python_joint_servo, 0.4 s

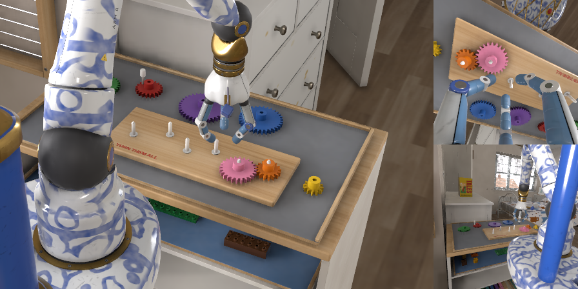R joints -20 27 -38 119 25 41 -118, 459 -80 102, 1 0 -100, 11 99 0, 40, tips 0 -28 146, 24 14 146, -25 14 146. Torso joints 507. Base. Camera -632 -518 963, 74 30 -61, 42 -91 5
arm.servo_j([-0.345, 0.468, -0.655, 2.071, 0.438, 0.720, -2.054])
arm.gripper.move(0.040)
arm.move_thumb(0.000, -0.028, 0.146)
arm.move_index(0.024, 0.014, 0.146)
arm.move_middle(-0.025, 0.014, 0.146)
torso.move(0.507)
base.move(0.000, 0.000, 0.000)

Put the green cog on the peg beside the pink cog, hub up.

arm.servo_j([-0.546, 0.529, -0.628, 1.963, 0.443, 0.775, -1.781])
